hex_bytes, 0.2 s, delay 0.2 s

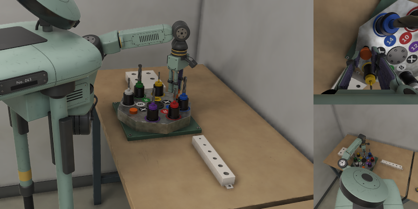R 118 672 1522, 0 100 0, -61 0 -79, 30. Base. Camera 787, 2 44 90, 100 -5 0

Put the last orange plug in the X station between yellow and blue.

7FD80D840800800800FFF800800800
